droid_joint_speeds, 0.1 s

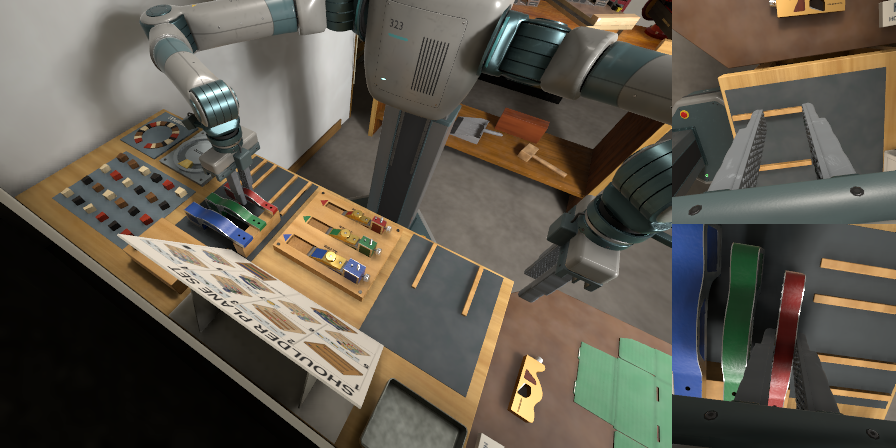R joints 82 47 -85 115 -95 91 -21, 544 -232 59, -1 0 -100, -100 2 1, 19. L joints 111 70 -104 118 -81 92 -44, 493 406 169, 0 0 -100, 100 -2 0, 40. Torso joints 723. Base. Camera 870 210 649, -51 -28 -81, -51 86 3

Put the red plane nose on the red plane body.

[0.11, -0.29, 0.07, 0.18, 0.14, 0.14, 0.46, 1.00, 0.00, 0.00, 0.00, -0.01, 0.00, 0.00, 0.00, 0.69, 0.000, 0.000, 0.000, 0.00]
